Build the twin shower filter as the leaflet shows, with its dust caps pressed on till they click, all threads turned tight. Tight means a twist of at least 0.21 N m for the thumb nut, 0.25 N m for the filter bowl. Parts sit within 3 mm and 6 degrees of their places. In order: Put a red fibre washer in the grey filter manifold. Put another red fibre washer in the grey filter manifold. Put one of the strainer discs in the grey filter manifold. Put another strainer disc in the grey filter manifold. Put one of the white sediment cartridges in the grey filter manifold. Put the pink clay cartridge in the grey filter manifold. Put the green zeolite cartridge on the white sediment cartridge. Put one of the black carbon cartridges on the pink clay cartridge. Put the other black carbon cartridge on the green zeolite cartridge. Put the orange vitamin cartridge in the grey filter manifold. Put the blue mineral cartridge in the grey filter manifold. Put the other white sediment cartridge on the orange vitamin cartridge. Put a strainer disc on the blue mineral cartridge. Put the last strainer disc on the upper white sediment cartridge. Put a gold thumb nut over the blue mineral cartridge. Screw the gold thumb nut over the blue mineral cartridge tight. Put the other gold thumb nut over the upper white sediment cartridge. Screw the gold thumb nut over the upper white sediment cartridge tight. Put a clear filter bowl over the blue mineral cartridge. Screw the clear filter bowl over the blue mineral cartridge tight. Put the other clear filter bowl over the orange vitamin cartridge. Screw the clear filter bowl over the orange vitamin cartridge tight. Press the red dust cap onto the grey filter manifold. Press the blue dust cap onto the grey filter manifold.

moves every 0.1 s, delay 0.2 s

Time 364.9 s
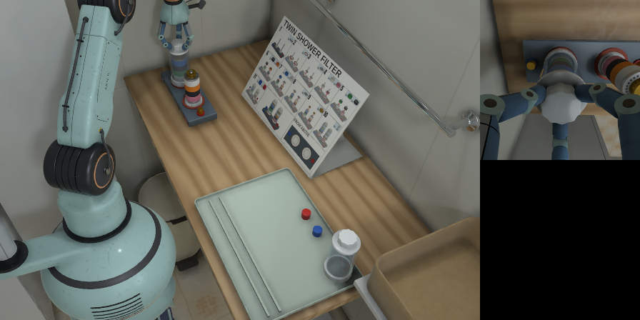C548 R451732582499600500493500400035t500475647i523513646m478513646e427646502

Rt500499500i500499500m501500500
Rt500498500i502501500m498501500
Rt500496500i504502500m497502500
Rt500493500i505503500m495503500
Rm495503500
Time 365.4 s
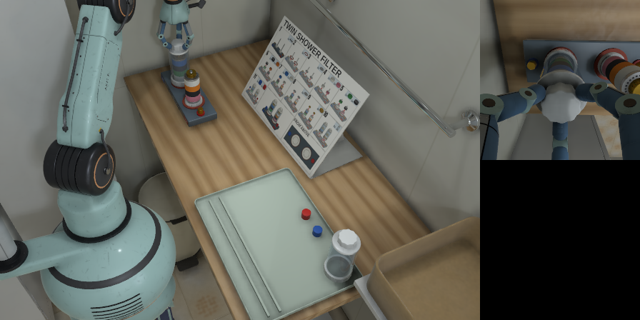C548 R451731582499600500493500400040t500473647i525514647m475514647e427646502

Rt500496500i502501500m497501500
Rt500499500
R499501500500488500500
R499501500500466500500m501500500
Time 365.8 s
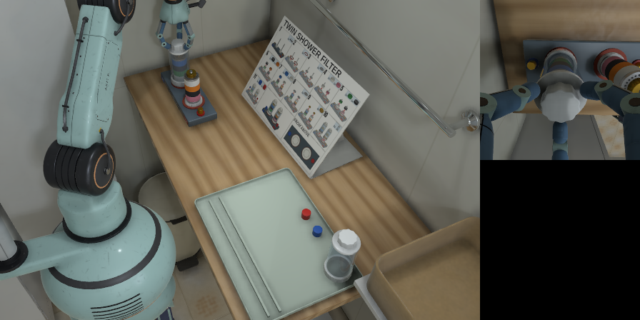C548 R451731582499600500493500400050t500467647i529516647m471517647e427646502

R500501500500450500500
R500500500500446500500
R500500500500445500500
R500500500500446500500
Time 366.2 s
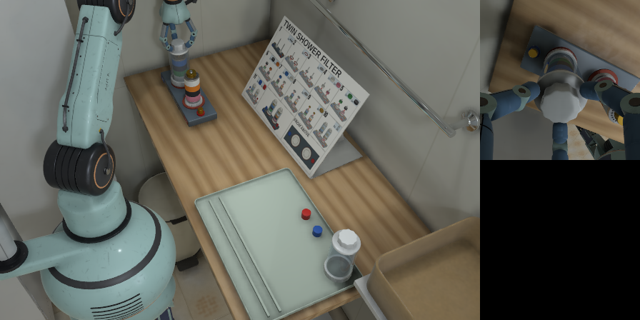C548 R451731582499600500555500417049t500467647i528516647m472516647e427646502

R500500500500446500500
R500500500500445500500
R500500500500445500500
R500500500500445500500
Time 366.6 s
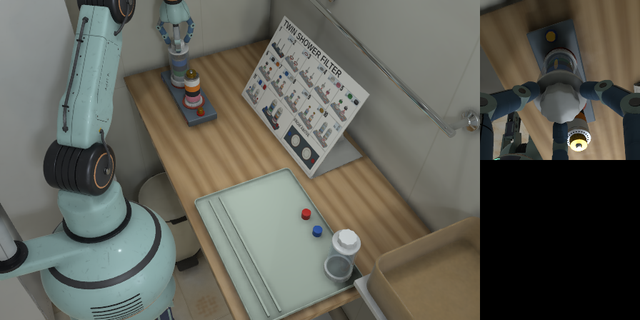C548 R451731582500600500596500473049t500467647i528516647m472517647e427646502

R500500500500445500500
R500500500500445501500
R500500500500446501500
R501501500500445500500
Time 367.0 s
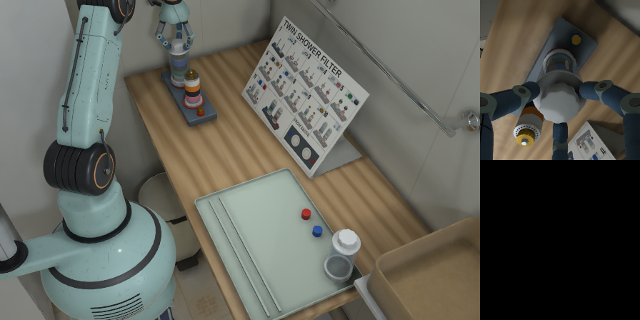C548 R451731582500600500585500553049t500467647i528516647m472517647e427646502

R500501500500446500500
R500500500500445500500
R500500500501445500500
R500500500501445500500
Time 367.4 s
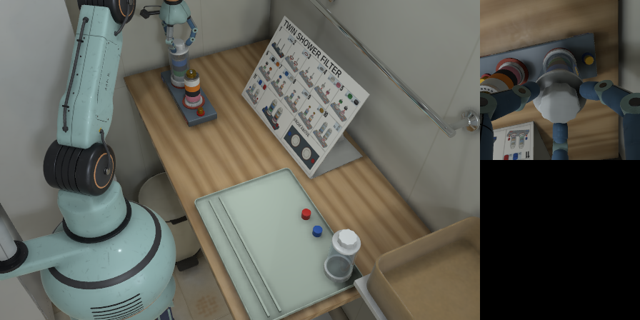C548 R451731582499600500508501600049t500467647i528516647m472517647e427646502

R500500500500446500500
R500500500500446500500
R500500500500446500500
R500500500500445499500
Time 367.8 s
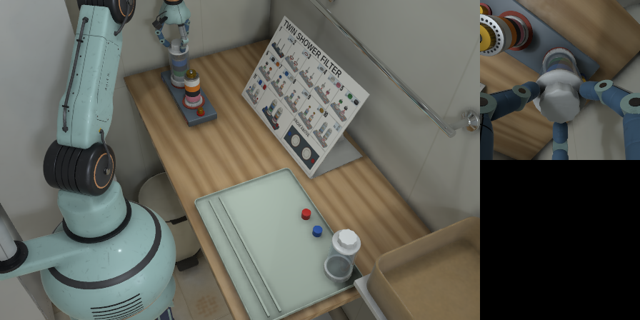C548 R451731582499600500440499580049t500467647i528516647m472517647e427646502

R500501500500445499500
R500500500500446500500
R500500500500446500500
R500500500500445500500
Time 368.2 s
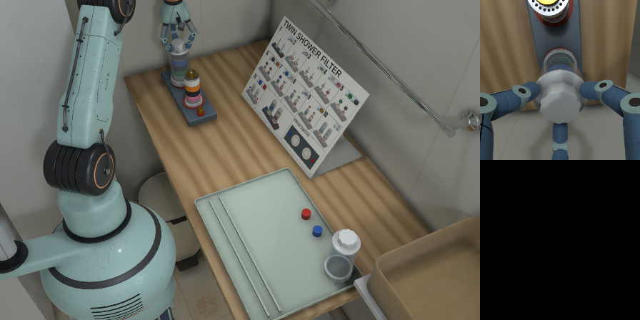C548 R451732582499600500400499499049t500467647i528516647m472517647e427646502

R500500500500445500500
R500500500501445500500
R500500500501458500500
R500500500500480500500
